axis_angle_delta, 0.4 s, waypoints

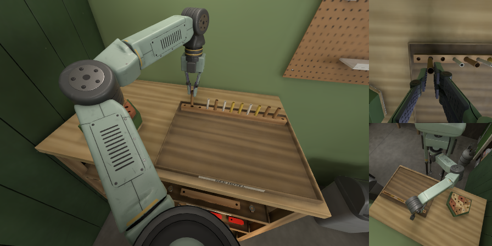R 770 -15 125, -1 -1 -100, -19 -98 1, 13. Base. Head 2 45. Camera 238 2 450, 71 2 -70, 3 -100 0

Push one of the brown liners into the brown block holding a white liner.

position: -2.4 6.2 7.0; gripper: 1.0
base: 0.0 0.0 0.0
